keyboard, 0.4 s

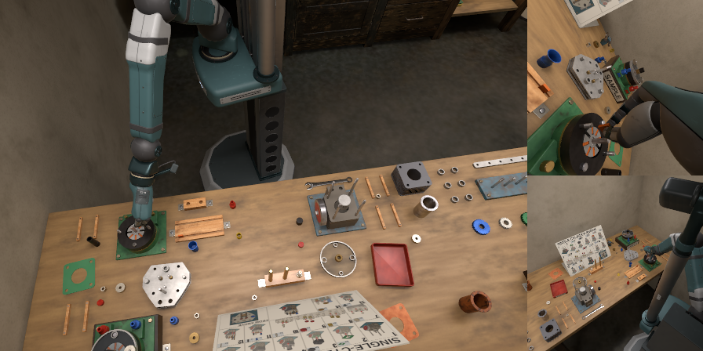R -371 889 347, -38 92 -13, 13 -8 -99, 0, tips 15 38 124, 16 52 126, 7 44 64. Base. Camera 1014, -1 87 49, 100 1 0

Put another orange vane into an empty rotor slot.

> a11 f29 s4 middle 0 1 -2
